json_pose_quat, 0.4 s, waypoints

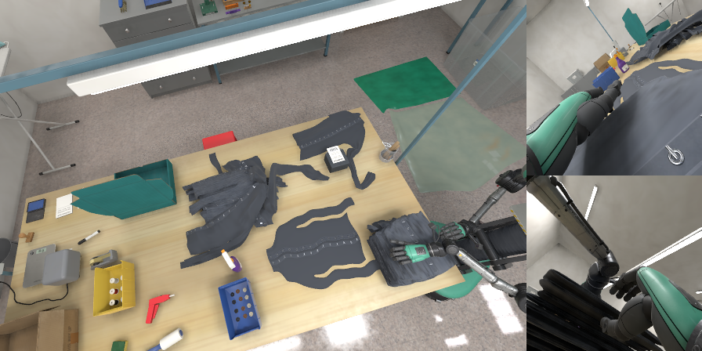R 424 -48 179, 97 16 -16, 16 3 99, 42, tips 15 18 124, 21 75 126, 4 75 125, -12 76 122, -27 77 109. L 646 -26 151, 43 -3 -90, -90 3 -43, 0, tips 64 -95 79, 23 -80 105, 5 -84 111, -13 -79 106, -32 -68 91. Base. Camera 1222 72 1450, 0 -44 -90, -99 15 -8
{"right": {"position": [0.424, -0.048, 0.179], "rotation": [0.420, 0.494, 0.580, 0.493], "gripper": 0.042, "thumb": [0.015, 0.018, 0.124], "index": [0.021, 0.075, 0.126], "middle": [0.004, 0.075, 0.125], "ring": [-0.012, 0.076, 0.122], "little": [-0.027, 0.077, 0.109]}, "left": {"position": [0.646, -0.026, 0.151], "rotation": [0.148, -0.678, 0.702, -0.161], "gripper": 0.000, "thumb": [0.064, -0.095, 0.079], "index": [0.023, -0.080, 0.105], "middle": [0.005, -0.084, 0.111], "ring": [-0.013, -0.079, 0.106], "little": [-0.032, -0.068, 0.091]}, "base": [0.000, 0.000, 0.000]}

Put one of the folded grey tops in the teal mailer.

{"right": {"position": [0.425, -0.055, 0.173], "rotation": [0.417, 0.492, 0.580, 0.498], "gripper": 0.041, "thumb": [0.014, 0.019, 0.125]}, "left": {"position": [0.647, -0.022, 0.180], "thumb": [0.064, -0.096, 0.079], "middle": [0.005, -0.081, 0.111]}}
